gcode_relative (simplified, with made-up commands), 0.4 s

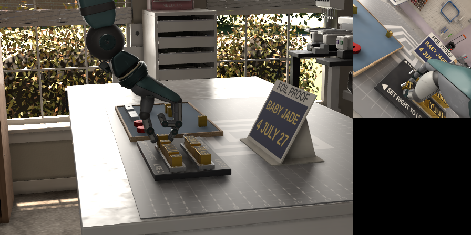R 107 -553 41, 0 0 -100, 6 -100 0, 10, tips 16 29 124, 16 64 125, 6 44 73. Base. Camera -1082 -365 348, 96 -18 -22, -19 -98 -2

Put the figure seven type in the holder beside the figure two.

G91 G1 X0.0 Y0.0 Z0.0 A0.0 B0.0 C0.0 S3.1
M100 (thumb) 0.3 4.7 0.1
M100 (index) 1.5 -6.0 0.1
M100 (middle) -1.0 0.0 0.6
